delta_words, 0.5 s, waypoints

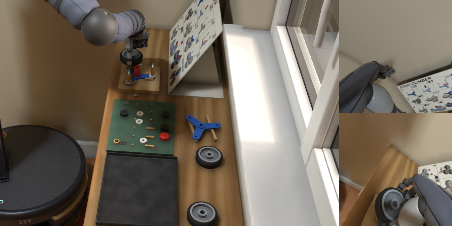R -56 984 1531, 0 100 0, 10 0 99, 50, tips 15 3 125, 16 91 126, 6 45 63, -10 43 56, -22 42 51. L 102 501 1656, 0 100 0, -97 0 -24, 96, tips 15 12 123, 21 -106 124, 4 -106 125, -13 -107 122, -28 -104 102. Camera 1815, 5 63 78, 100 -8 0

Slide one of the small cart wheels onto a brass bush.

R left 2 down 3 tipaway 0 close 15t501523499i500479499m500500500r500500500l501499500 L right 0
